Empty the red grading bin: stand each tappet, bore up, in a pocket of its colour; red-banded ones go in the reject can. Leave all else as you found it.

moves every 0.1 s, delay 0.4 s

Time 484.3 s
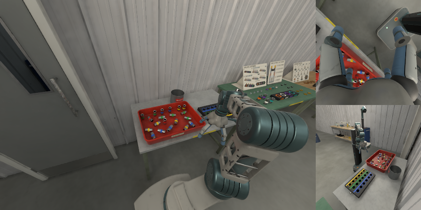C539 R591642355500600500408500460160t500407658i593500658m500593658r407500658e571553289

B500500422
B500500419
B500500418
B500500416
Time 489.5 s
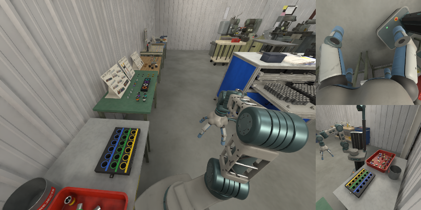C539 R590642355500600500408500460160t500407658i593500658m500593658r407500658e571553289

B500500578
B500500579
B500500578
B500500575
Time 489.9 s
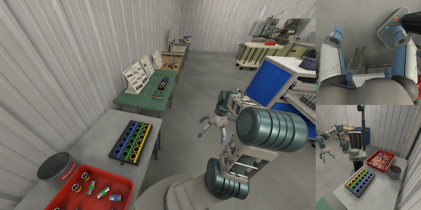C539 R590641355500600500408500460160t500407658i593500658m500593658r407500658e571553289

B500500570
B500500565
B500500557
B500500548
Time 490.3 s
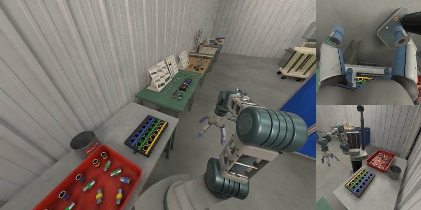C539 R590641355500600500408500460160t500407658i593500658m500593658r407500658e571553290

B500500538
B500500527
B500500516
R501500499
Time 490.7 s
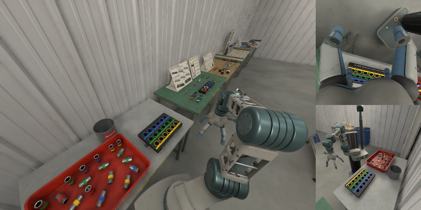C539 R590641355500600500408500460160t500407658i593500658m500593658r407500658e571553289

hold
hold
hold
R493499500t500502500i498500500m500498500r502500500 B500500500
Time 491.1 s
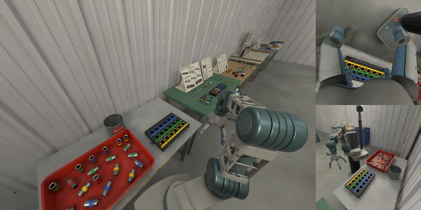C539 R590641355500600500408500460160t500407658i593500658m500593658r407500658e571553289

R483499500500501501500t500512500i488500500m500488500r512500500
R469498501501503501500
R457497501501504502500t500511499i489500499m500489499r511500499
R448497501501504502500t500511499i490500499m500490499r510500499
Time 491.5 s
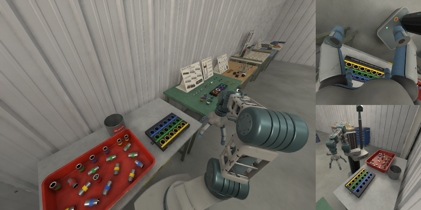C539 R590642355500600500408500460160t500407658i593500658m500593658r407500658e571553289

R444497501501504503500t500512500i489500500m500489500r511500500
R442498502501505503500t500513500i488500500m500488500r512500500
R441499501501505503500t500513500i488500500m500488500r512500500
R441500501501504503500t500512500i488500500m500488500r512500500
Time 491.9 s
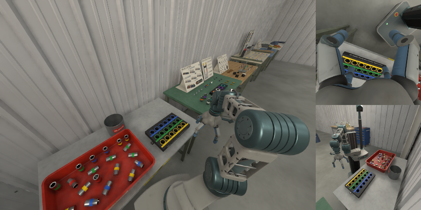C539 R579641355499600501407499463143t500419658i581500658m500581658r419500658e568553287

R442500501501504503500t500512500i488500500m500488500r512500500
R442501502501505504500t500512500i488500500m500488500r512500500
R441502502501505504500t500512500i488500500m500488500r512500500
R441502501501504503500t500512500i488500500m500488500r512500500
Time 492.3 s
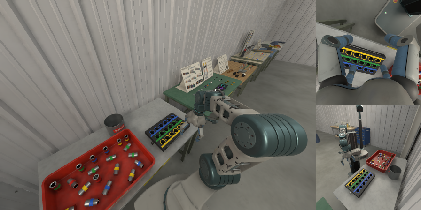C539 R555640355496600503405497470113t500436657i568500658m500568658r432500658e565553285

R442502501501504503500t500512500i488500500m500488500r512500500
R442502501501505504500t500512500i488500500m500488500r512500500
R442503501501505504500t500505500i488500500m500488500r512500500
R442504501501504503500t500505500i493500500m500493500r507500500
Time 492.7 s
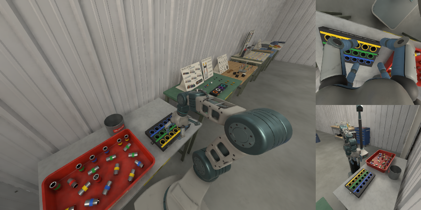C539 R531640356492600506403494477084t500451657i554500658m500554658r446500658e563553289

R442504502501504503500i495500500m500494500r506500500
R442504502501504503500t500503499i496500499m500496499r504500499
R442504501501505504500t500508497i487500496m500487496r513500496
R442506501501505504500t500502500i496500499m500496499r504500499
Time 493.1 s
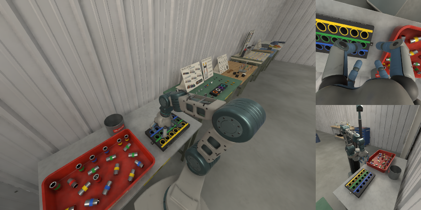C539 R506641356489599507402490483056t500465657i539500658m500539658r461500658e557553298

R443506501501505504500t500505499i492500498m500492498r508500498
R442507501501504503500t500496502i505500502m500505502r495500502e462504520
R442507501501504503500
R443508502501505504500i505500502
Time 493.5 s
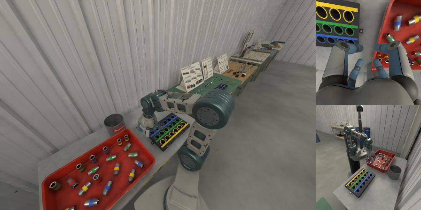C539 R482643356486599509401487489043t500469656i532500657m500531657r469500657e544553308

R443509502501505504500
R448510501501504503500
R457510501501503503500
R470508501501502503500
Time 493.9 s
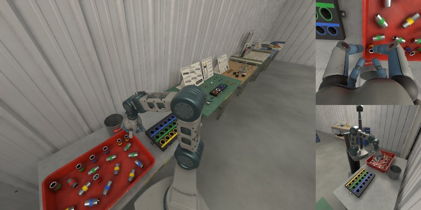C539 R458646357483598511401483496042t500469657i530500657m500530657r470500657e527554317

R482506501
R493503500501501501500
hold
R500499500
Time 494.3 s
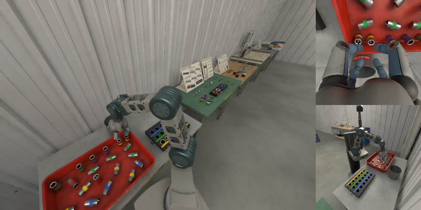C539 R436650357480597513402479502046t500468658i532500658m500532657r468500657e510558321

hold
hold
R500506501
R501513501
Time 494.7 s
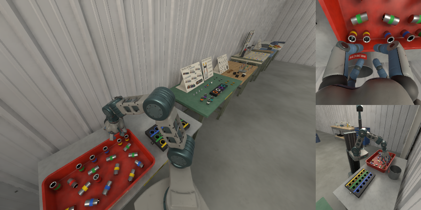C539 R431652357479597514403478503046t500468658i532500658m500532657r468500657e506559322

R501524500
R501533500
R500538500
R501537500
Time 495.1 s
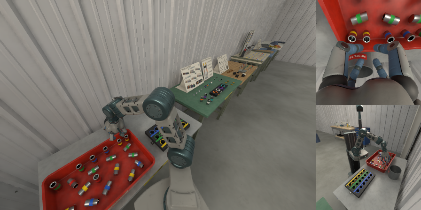C539 R431653357478597514403478503046t500468658i532500658m500532657r468500657e505559322

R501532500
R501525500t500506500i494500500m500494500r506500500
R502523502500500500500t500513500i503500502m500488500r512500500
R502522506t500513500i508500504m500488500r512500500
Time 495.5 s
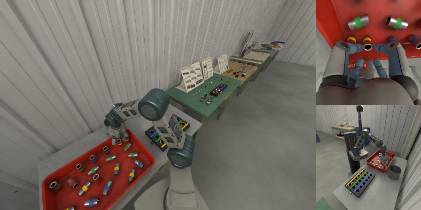C539 R431667357479597514403478503046t500468658i532500658m500532657r468500657e500562324

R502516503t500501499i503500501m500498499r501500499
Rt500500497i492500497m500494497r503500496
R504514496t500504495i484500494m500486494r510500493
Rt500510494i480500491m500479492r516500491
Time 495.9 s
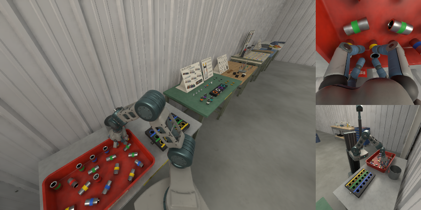C539 R430673358476596514403475503032t500476658i530500657m500527657r475500658e497565326

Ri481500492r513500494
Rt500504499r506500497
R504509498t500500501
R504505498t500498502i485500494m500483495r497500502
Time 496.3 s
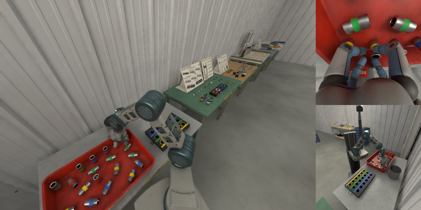C539 R430674358474596515404474503028t500481654i529500656m500528655r483500653e497565326

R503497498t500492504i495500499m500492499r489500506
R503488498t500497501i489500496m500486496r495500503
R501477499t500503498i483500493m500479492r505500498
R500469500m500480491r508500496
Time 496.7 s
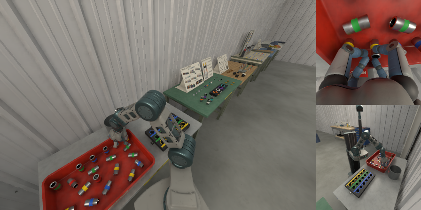C539 R430674358475596514403474503023t500486652i528500656m500528655r490500649e497565326

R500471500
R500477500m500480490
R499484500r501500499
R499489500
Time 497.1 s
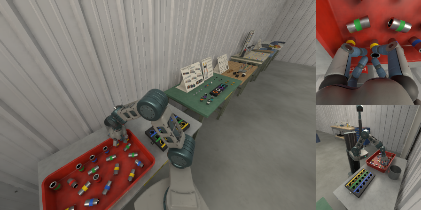C539 R432667357478596514403477503024t500484653i527500656m500527657r488500651e499563325

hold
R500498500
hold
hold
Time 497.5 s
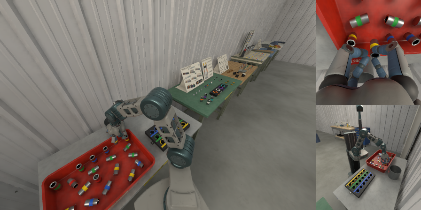C539 R431659357478597514403477503022t500486652i527500656m500527657r491500650e503560323

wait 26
R505501493502500499500
R510503485503500498500
R517507471506500497500
R524510461509500496500
R529512454510500496500
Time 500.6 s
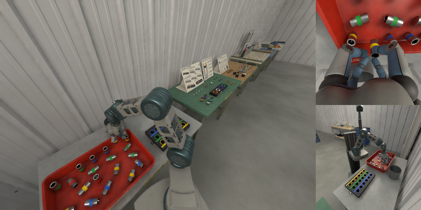C539 R432658357478597514403478503022t500486652i527500656m500527657r490500650e503560323

R532513452511500495500
R531514452510500495500e505500477
R528514455510500495500e498501478
R524516464508500496500
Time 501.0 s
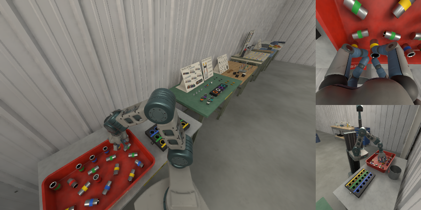C539 R440662345482595524402482501022t500486652i527500656m500527657r490500650e507557316

R515517476505500497500
R508515488502500497500t500496501i490500495m500486493r495500502
R504510496t500487504i499500499m500498498r484500506
R502507499t500482505i507500502m500506500r477500507
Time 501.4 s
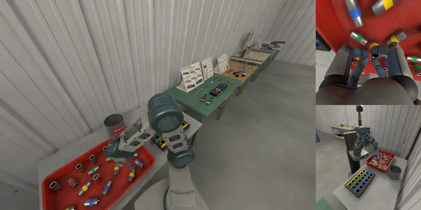C539 R452668326487592538401487498022t500486652i527500656m500527657r490500650e508556306

Rt500485504i508500503m500507501r481500506
Ri509500503m500507502
Ri504500501m500506502
Ri501500500
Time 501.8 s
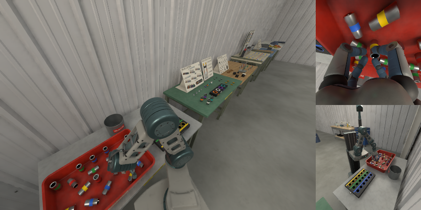C539 R455672322489590542401489498032t500478655i526500655m500528656r482500653e504557302

Rm500503502r499500500
hold
Rm500500502
Rm500499501
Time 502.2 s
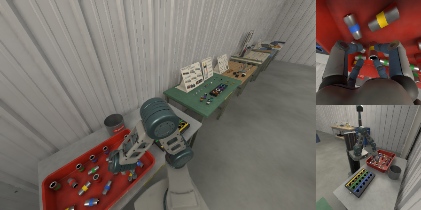C539 R455672322489590541401488498050t500466657i534500658m500535657r467500658e504557302

Rm500497501
Rm500495500
hold
Rm500493499
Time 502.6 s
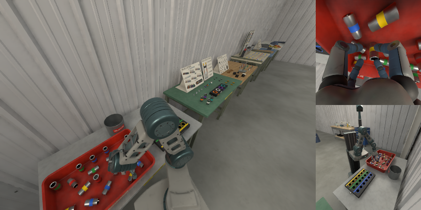C539 R455672322488590541401488498053t500466657i534500658m500538658r466500658e504557302

hold
R502500501m500493499
R502493501m500493499
R500483501499500498500m500495499
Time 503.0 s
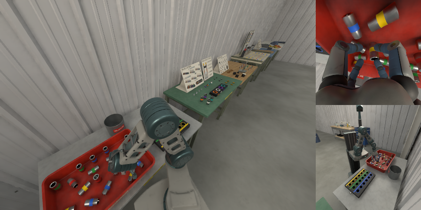C539 R455672322488590541401488498053t500466657i534500658m500538659r466500658e505557302

R498474500496501498500m500499499
R498476499492502497500t500501500i498500500m500501500r501500500
R496485498488503495500m500502500
R495495498486503494500i499500500
